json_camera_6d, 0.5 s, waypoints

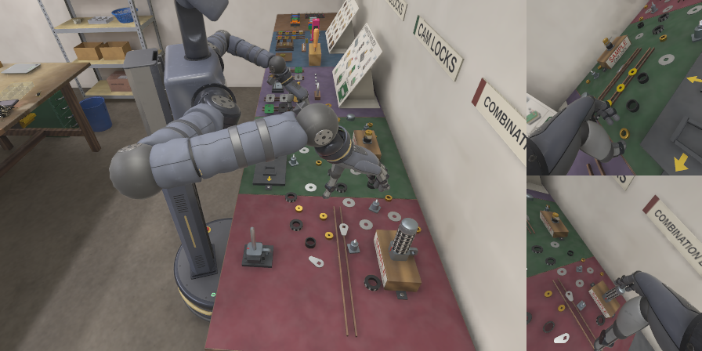R 195 26 683, 5 75 66, 95 -25 20, 96, tips 15 -12 123, 21 106 124, 4 106 125, -13 107 122, -28 104 102. L 154 -284 1384, 5 75 66, -89 -27 38, 37, tips 15 -21 124, 24 -73 126, 6 -73 125, -10 -40 66, -21 -39 60. Camera 753, -5 -75 -66
{"right": {"position": [0.195, 0.026, 0.683], "rotation": [-0.317, -0.615, 0.722, 0.947, -0.247, 0.205], "gripper": 0.096, "thumb": [0.015, -0.012, 0.123], "index": [0.021, 0.106, 0.124], "middle": [0.004, 0.106, 0.125], "ring": [-0.013, 0.107, 0.122], "little": [-0.028, 0.104, 0.102]}, "left": {"position": [0.154, -0.284, 1.384], "rotation": [-0.461, 0.603, -0.651, -0.886, -0.272, 0.375], "gripper": 0.037, "thumb": [0.015, -0.021, 0.124], "index": [0.024, -0.073, 0.126], "middle": [0.006, -0.073, 0.125], "ring": [-0.010, -0.040, 0.066], "little": [-0.021, -0.039, 0.060]}}

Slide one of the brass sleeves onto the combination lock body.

{"right": {"position": [0.195, 0.026, 0.683], "rotation": [-0.317, -0.615, 0.722, 0.947, -0.247, 0.205], "gripper": 0.096, "thumb": [0.015, -0.012, 0.123], "index": [0.021, 0.106, 0.124], "middle": [0.004, 0.106, 0.125], "ring": [-0.013, 0.107, 0.122], "little": [-0.028, 0.104, 0.102]}, "left": {"position": [0.157, -0.265, 1.402], "rotation": [-0.461, 0.603, -0.651, -0.886, -0.272, 0.375], "gripper": 0.015, "thumb": [0.016, -0.032, 0.122], "index": [0.023, -0.066, 0.124], "middle": [0.006, -0.067, 0.124], "ring": [-0.010, -0.040, 0.065], "little": [-0.021, -0.039, 0.059]}}
